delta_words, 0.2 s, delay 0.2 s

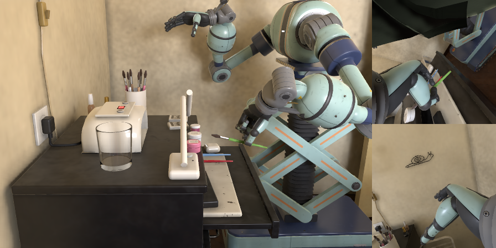R -22 61 1437, -51 53 -68, -86 -30 41, 96, tips 15 -12 123, 21 106 124, 4 106 125, -13 107 122. L 156 341 916, -44 90 -1, -3 -2 -100, 0, tips 18 -36 106, 19 -55 108, 7 -44 67, -10 -42 59. Camera 439, 0 29 96, 100 0 0

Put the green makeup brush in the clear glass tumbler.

R right 0 L left 36 up 80 near 46 tipnear 1 ccw 4 tipleft 9 open 1t500498499i500502499m499500499
